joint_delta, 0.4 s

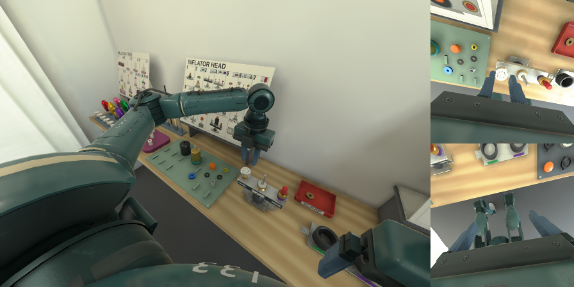R joints 98 33 -71 138 112 -100 108, 243 -99 215, 0 0 -100, 0 -100 0, 110. L joints 89 44 -82 104 92 -97 60, 452 181 152, 0 -1 -100, 0 -100 1, 30. Torso joints 309. Base. Camera 98 53 486, 63 49 -60, 61 -79 0

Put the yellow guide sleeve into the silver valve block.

R500500500500501500500500 L466594467467465554371500 B500500500
